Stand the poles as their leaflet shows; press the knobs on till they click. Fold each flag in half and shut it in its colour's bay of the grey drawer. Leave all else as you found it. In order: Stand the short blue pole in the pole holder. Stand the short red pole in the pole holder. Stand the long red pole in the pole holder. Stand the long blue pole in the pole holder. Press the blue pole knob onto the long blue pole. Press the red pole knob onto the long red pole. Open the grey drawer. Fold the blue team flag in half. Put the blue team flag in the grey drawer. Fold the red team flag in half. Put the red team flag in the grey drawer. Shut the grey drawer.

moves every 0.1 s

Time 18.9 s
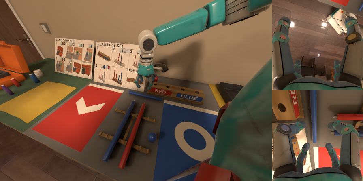C539 R515574353505599512409510459060t500461623i535500623m500535623r465500623e578492341 L389488269500600501574499567126t500573623i573500623m500427623r427500623e381452199 E458539

R510538508503501500500t500514496i475500492m500475492r525500492
R505521504t500503499i496500499m500496499r504500499
R502507500t500513497i487500496m500487496r513500496
Rt500497502i512500504m500512504r488500504
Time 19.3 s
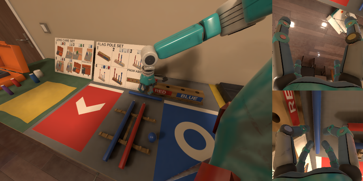C539 R517585356506599514409511460038t500471621i522500620m500522620r478500620e577497339 L389488269500600501574499567126t500573623i573500623m500427623r427500623e381452199 E458539

hold
Ri512500503m500512503r488500503
hold
R500497500
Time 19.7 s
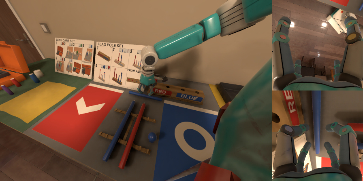C539 R517585356506599514409511460051t500468623i532500623m500532623r468500623e577497339 L389488269500600501574499567126t500573623i573500623m500427623r427500623e381452199 E458539

R500496500
hold
R501498499
hold
